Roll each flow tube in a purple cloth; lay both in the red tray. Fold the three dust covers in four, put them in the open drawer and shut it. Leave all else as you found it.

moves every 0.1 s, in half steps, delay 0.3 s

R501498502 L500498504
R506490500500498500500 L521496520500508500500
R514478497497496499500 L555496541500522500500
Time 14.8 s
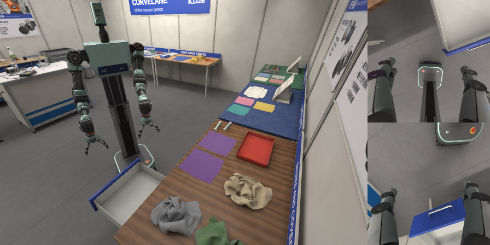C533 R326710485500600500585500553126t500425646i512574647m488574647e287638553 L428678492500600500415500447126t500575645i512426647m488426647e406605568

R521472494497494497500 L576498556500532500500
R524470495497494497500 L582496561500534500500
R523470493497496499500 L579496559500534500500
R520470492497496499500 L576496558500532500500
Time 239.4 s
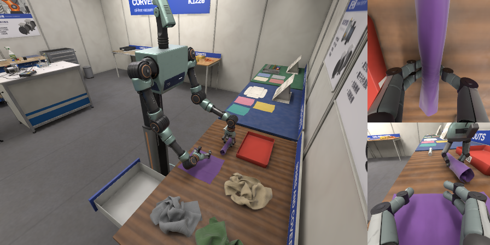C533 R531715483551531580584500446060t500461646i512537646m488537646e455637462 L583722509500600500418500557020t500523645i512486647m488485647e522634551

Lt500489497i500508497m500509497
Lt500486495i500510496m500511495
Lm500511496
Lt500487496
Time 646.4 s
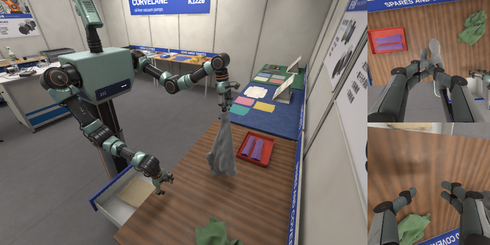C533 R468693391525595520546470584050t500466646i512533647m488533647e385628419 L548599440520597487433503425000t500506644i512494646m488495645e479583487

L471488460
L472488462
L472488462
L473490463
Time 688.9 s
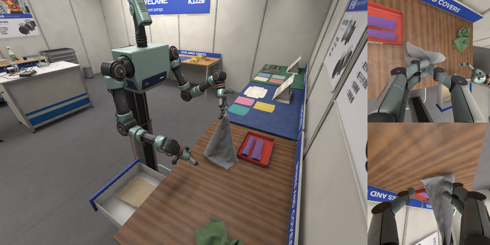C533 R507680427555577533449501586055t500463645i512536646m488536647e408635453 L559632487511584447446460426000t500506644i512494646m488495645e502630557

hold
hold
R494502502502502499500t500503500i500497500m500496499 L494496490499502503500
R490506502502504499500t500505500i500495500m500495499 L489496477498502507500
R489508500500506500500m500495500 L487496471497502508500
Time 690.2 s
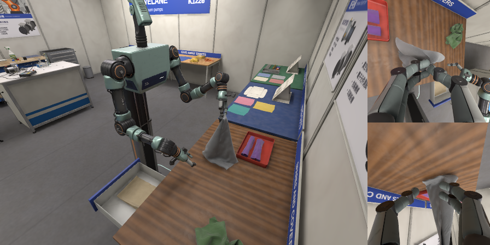C533 R504684428558576529454500589041t500471645i512529646m488529646e404636455 L555631476499583444448451429000t500506644i512494646m488495645e501628546

R490508502502506499500 L490496474497504508500
R491508504500506500500 L489496472497502508500
R493506503499506498500 L489496472497502508500
R490506502499506498500 L487498473497502510500
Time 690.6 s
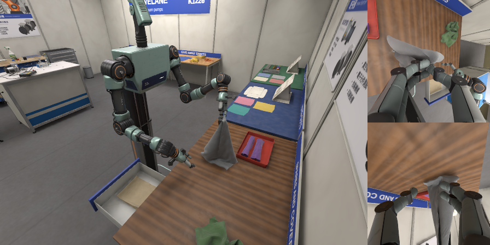C533 R502686427560575527458500591045t500469645i512530647m488531647e401636457 L552631469493581442450447432000t500506644i512494646m488495645e501626541

R490508502500506500500 L487498473497502510500
R491508504500506500500 L490496474497502508500
R493508503 L489496472497502508500
R492508501500504500500 L489496472497502508500
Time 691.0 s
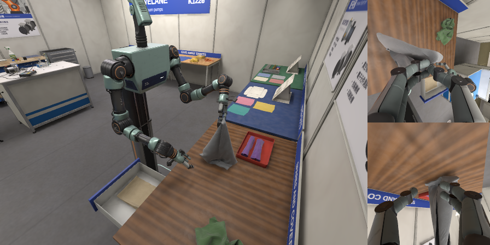C533 R501688428562575524463501593045t500469645i512530647m488531647e399636458 L550631463486579440453442434000t500506644i512494646m488495645e501624536

R490508502502506499500 L489496472497504508500
R490508502501506497500 L489496472497504508500
R491506504499506498500 L487496473497502508500
R491508504500506500500 L488496475497502508500
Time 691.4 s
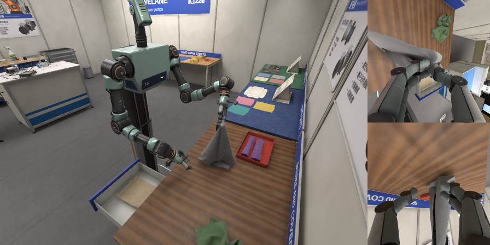C533 R499690428562575522467500594045t500469645i512530647m488531647e396636460 L548630455480576439456437436000t500506644i512494646m488495645e501622531

R493506503500506500500 L489498477498502507500
R494504502 L494498485
L499496496499500503500
hold
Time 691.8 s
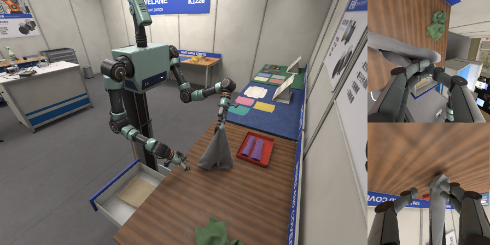C533 R497692428564574520471500596045t500469645i512530647m488531647e395636461 L545630450474574438458433438000t500506644i512494646m488495645e501620528

hold
hold
hold
hold
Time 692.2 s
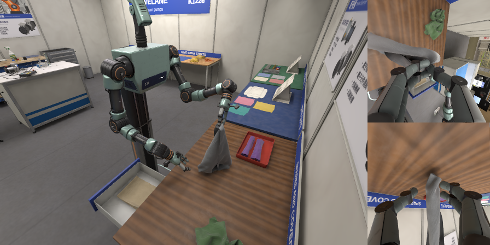C533 R497693428564574519472500596045t500469645i512530647m488531647e394636461 L545630447472573438459432439000t500506644i512494646m488495645e502619527

hold
hold
hold
hold
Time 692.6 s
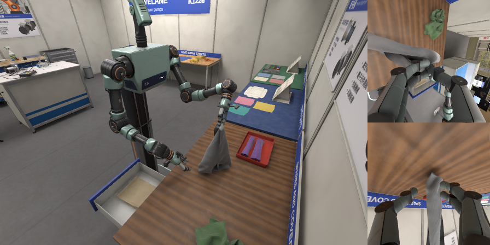C533 R497693428564574519472500596045t500469645i512530647m488531647e394636461 L545630448472573438459432439000t500506644i512494646m488495645e502619527

hold
L497498503
hold
L499498503
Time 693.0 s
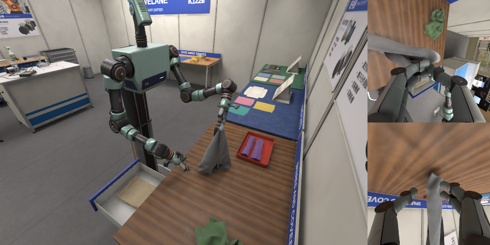C533 R497693428564574519472500596045t500469645i512530647m488531647e394636461 L545630448472573438459432439000t500506644i512494646m488495645e502619527

hold
hold
hold
hold
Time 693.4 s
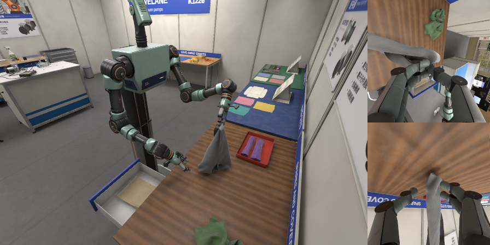C533 R497693428564574519472500596045t500469645i512530647m488531647e394636461 L545630448472573438459432439000t500506644i512494646m488495645e502619527

hold
B501495500
B504483500
B508468500
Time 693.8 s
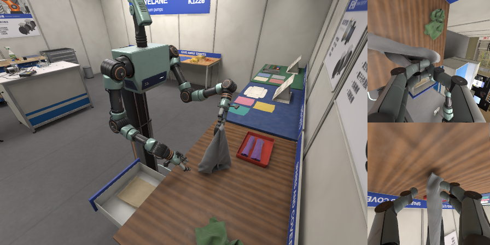C533 R497693428564574519472500596045t500469645i512530647m488531647e394636461 L545630448472573438459432439000t500506644i512494646m488495645e502619527

B512455500
B513450500
B513449500
B510457500
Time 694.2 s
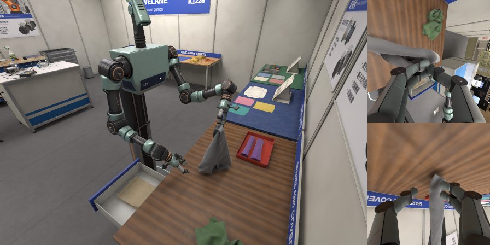C533 R494692421564575518472501596045t500469645i512530647m488531647e392636455 L542630441472572437460432439000t500506644i512494646m488495645e499619520

B507471501
B503488501
hold
hold
